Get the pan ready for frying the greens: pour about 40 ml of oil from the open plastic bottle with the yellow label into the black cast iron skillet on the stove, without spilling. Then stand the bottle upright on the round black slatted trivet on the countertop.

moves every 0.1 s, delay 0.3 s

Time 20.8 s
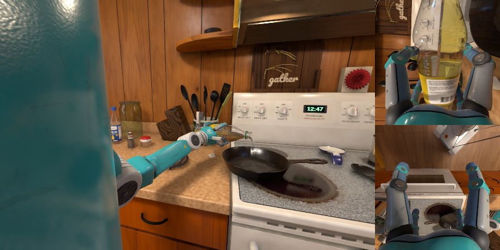C512 R573507274500600500451500587126t500427623i572500623m500572623r428500623e591464204 L537544425566500575557565450099t500561623i552500624m500449624r438500623e462546326

hold
hold
hold
hold
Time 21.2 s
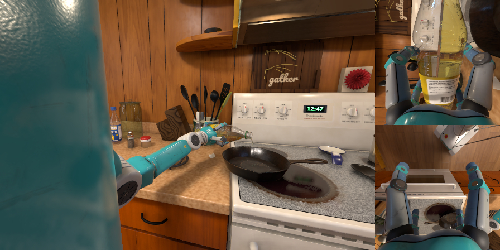C512 R573507274500600500451500587126t500427623i572500623m500572623r428500623e591464204 L537544425566500575557565450099t500561623i552500624m500449624r438500623e462546326

hold
hold
hold
L499496499498500497500
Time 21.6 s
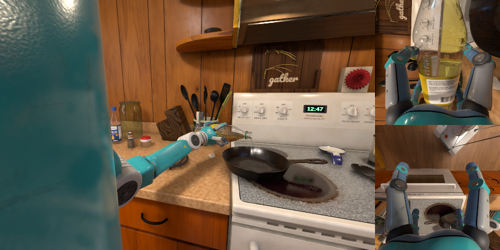C512 R573507274500600500451500587126t500427623i572500623m500572623r428500623e591464204 L537544425566500575557565450099t500561623i552500624m500449624r438500623e462546326

L498496499494500493500
L498495499491500489500
L497495498490500487500
L495494498489500487500
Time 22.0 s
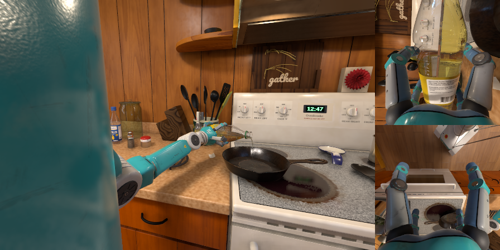C512 R573507274500600500451500587126t500427623i572500623m500572623r428500623e591464204 L537544425566500576558563449099t500561623i552500624m500449624r438500623e462546325

L493494498489500487500
L492492498489500486500
L490492498489500486500
L488492498489500486500
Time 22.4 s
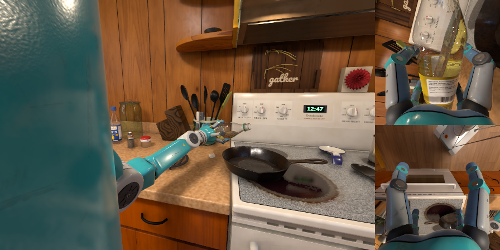C512 R573507274500600500451500587126t500427623i572500623m500572623r428500623e591464204 L536544425566500576568543441099t500561623i552500624m500449624r438500623e463547324

L485491498489501486500
L483490497488501487500
L480489497488501487500
L478489497489501487500
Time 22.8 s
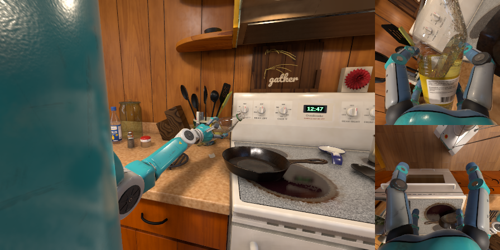C512 R573507274500600500451500587126t500427623i572500623m500572623r428500623e591464204 L532541425566500576575516435099t500561623i552500624m500449624r438500623e464548321

L475490497489501486500
L472489497489501486500
L469490497488501487500
L465489496488502487500
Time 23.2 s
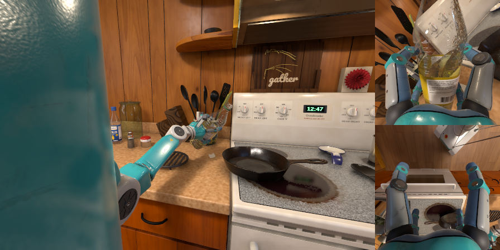C512 R573507274500600500451500587126t500427623i572500623m500572623r428500623e591464205 L524538424567500574574488434099t500561623i552500624m500449624r438500623e462550318

L462491496488502487500
L458492496488502487500
L456494496488502487500e480501494
L453497495489501487500e480501493
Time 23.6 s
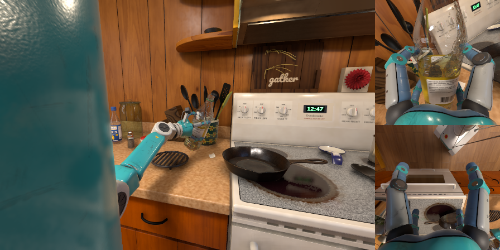C512 R573507274500600500451500587126t500427623i572500623m500572623r428500623e591464204 L511535423569500573567461437099t500561623i552500624m500449624r438500623e456551316

L454502495490501489500e479501493
L460508496493501493500
L470512497496501496500
L483513498
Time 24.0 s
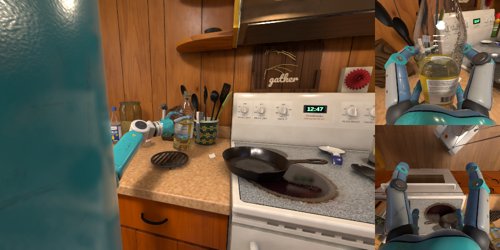C512 R573507274500600500451500587126t500427623i572500623m500572623r428500623e592464204 L492534421571500571555437445099t500561623i552500624m500449624r439500623e447552314

L493510499500500499500
L499505499
hold
hold
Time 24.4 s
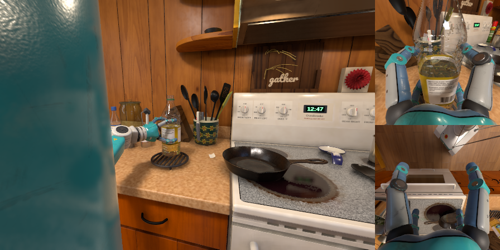C512 R573507274500600500451500587126t500427623i572500623m500572623r428500623e592464205 L479539420572500570550430449099t500561623i552500624m500449624r439500623e440552312

hold
hold
hold
hold
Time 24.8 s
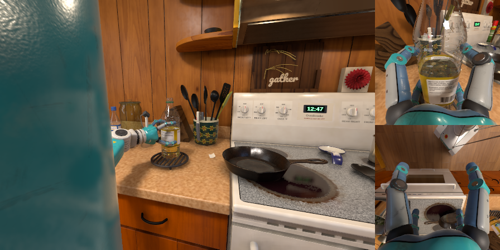C512 R573507274500600500451500587126t500427623i572500623m500572623r428500623e592464205 L479541420572500570550430449099t500561623i552500624m500449624r439500623e441552311

hold
hold
hold
L500498499
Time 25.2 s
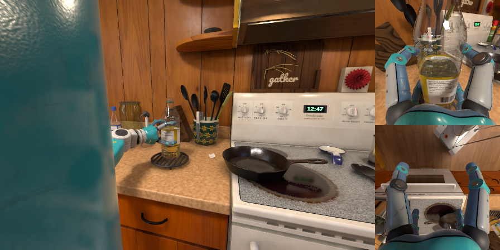C512 R573507274500600500451500587126t500427623i572500623m500572623r428500623e592464204 L479541420572500570550430449099t500561623i552500624m500449624r439500623e441552311

L500500499
L500502499
L499503499
L499503499
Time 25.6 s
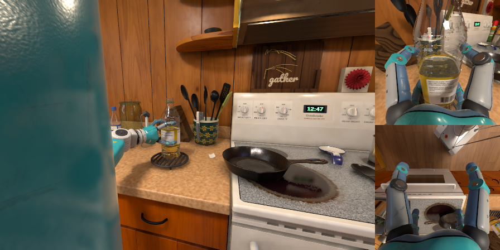C512 R573507274500600500451500587126t500427623i572500623m500572623r428500623e592464204 L479541420572500570550430449099t500561623i552500624m500449624r439500623e441552311

L499503499
L500505499
L500497500
hold
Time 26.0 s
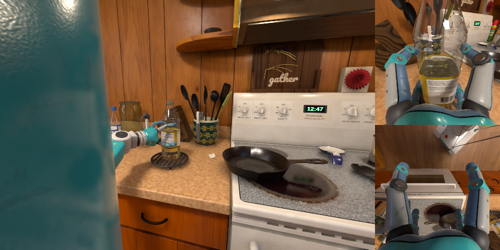C512 R573507274500600500451500587126t500427623i572500623m500572623r428500623e592464205 L479543420572500570549430449099t500561623i552500624m500449623r439500623e441552311

hold
hold
hold
hold
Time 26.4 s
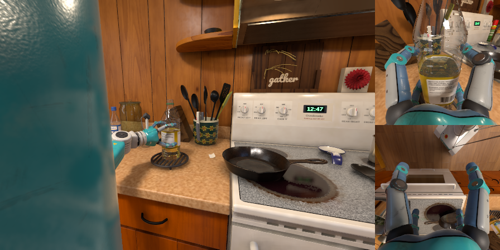C512 R573507274500600500451500587126t500427623i572500623m500572623r428500623e592464205 L479543420572500570550430449099t500561623i552500624m500449623r439500623e441552311

L499499499t500488501i484500499m500515499r517500501
Lt500499500i500500501m500500501r500500501
Lt500502500i501500500m500499500r498500500
Lt500502500i502500500m500498500r498500500
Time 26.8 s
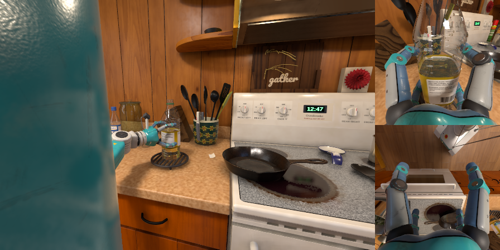C512 R573507274500600500451500587126t500427623i572500623m500572623r428500623e592464205 L479543420572500570550430449099t500561623i552500624m500449623r439500623e441552311

Lt500503500i502500500m500498500r498500500
Lt500505500i510500500m500489500r493500500
Lt500511499i520500498m500478498r484500495
Lt500520493i531500491m500470491r474500488
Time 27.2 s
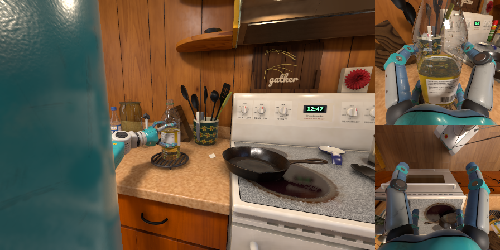C512 R573507274500600501451500587126t500427623i572500623m500572623r428500623e592464205 L479543420572500570549430449105t500564622i555500624m500445624r435500623e441552311

Lt500518491i521500492m500480492r483500490
Lt500510494i509500495m500491495r494500496
L500498500t500501499r504500502
Lt500497502
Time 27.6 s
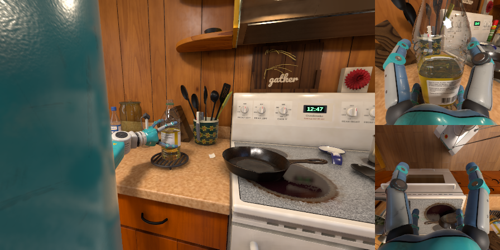C512 R573507274500600501451500587126t500427623i572500623m500572623r428500623e592464205 L479543420572500570550430449126t500576621i574500622m500425622r420500619e441552311

hold
hold
L497499497
L493499494
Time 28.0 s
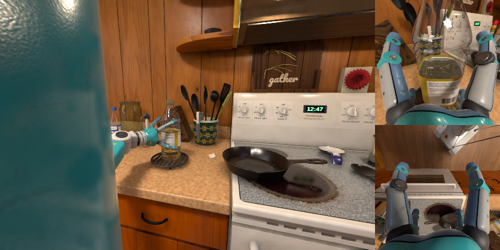C512 R573507274500600501451500587126t500427623i572500623m500572623r428500623e592464205 L479543420572500570549430449126t500585616i583500617m500416617r415500616e441552311

L488498489
L483497483
L477496478
L473493474
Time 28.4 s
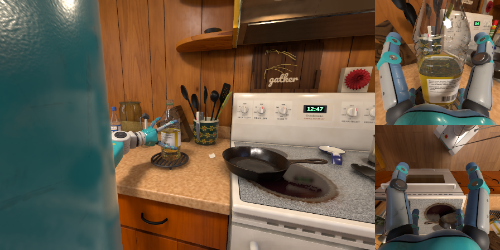C512 R573507274500600501451500587126t500427623i572500623m500572623r428500623e592464205 L478543419572500570550430449126t500583617i583500617m500416617r416500617e440553310

L473491474e485502477
L476489478e488501481
L482489483
L488490488
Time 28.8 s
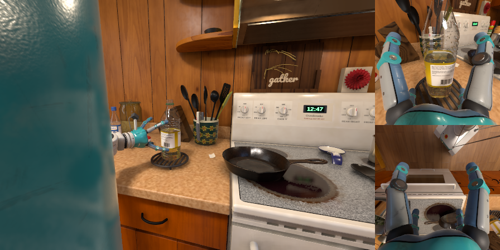C512 R573507274500600500451500587126t500427623i572500623m500572623r428500623e592464205 L469541410572500570550430449126t500583617i583500617m500416617r416500617e434554302

L493494493
L497497497
hold
hold
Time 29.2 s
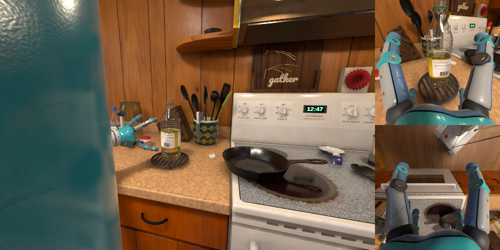C512 R573507274500600501451500587126t500427623i572500623m500572623r428500623e592464205 L461537402572500570550430449126t500583617i583500617m500416617r416500617e429554295

hold
hold
L499499501
L499500501
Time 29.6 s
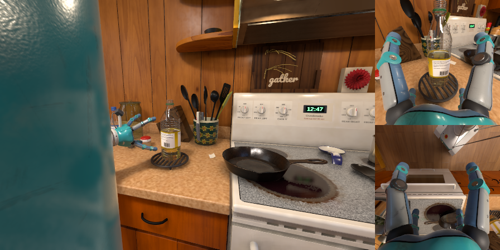C512 R573507274500600501451500587126t500427623i572500623m500572623r428500623e592464205 L460536402572500570550430449126t500583617i583500617m500416617r416500617e428554295

hold
hold
hold
hold
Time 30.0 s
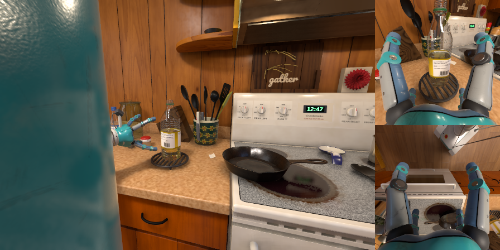C512 R573507274500600501451500587126t500427623i572500623m500572623r428500623e592464205 L460537402572500570550430449126t500583617i583500617m500416617r416500617e428554295

hold
hold
hold
hold
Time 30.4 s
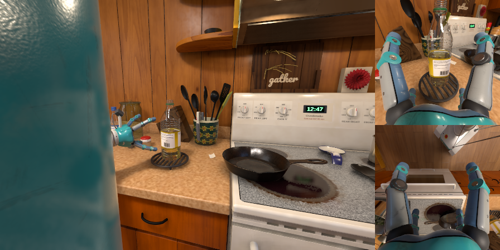C512 R573507274500600501451500587126t500427623i572500623m500572623r428500623e592464205 L460537402572500570550430449126t500583617i583500617m500416617r416500617e428554295

hold
hold
hold
hold
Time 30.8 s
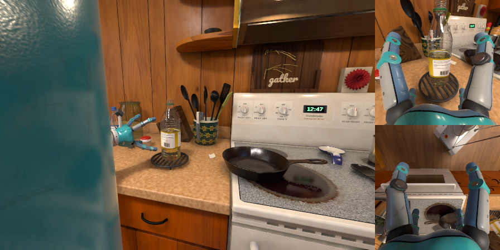C512 R573507274500600501451500587126t500427623i572500623m500572623r428500623e592464205 L460537402572500570550430449126t500583617i583500617m500416617r416500617e428554295

hold
hold
hold
hold
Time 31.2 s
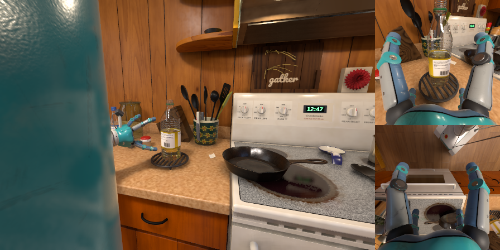C512 R573507274500600501451500587126t500427623i572500623m500572623r428500623e592464205 L460537402572500570550430449126t500583617i583500617m500416617r416500617e428554295

hold
hold
hold
hold
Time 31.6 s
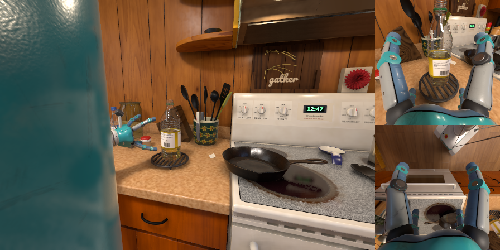C512 R573507274500600501451500587126t500427623i572500623m500572623r428500623e592464205 L460537402572500570550430449126t500583617i583500617m500416617r416500617e428554295

done
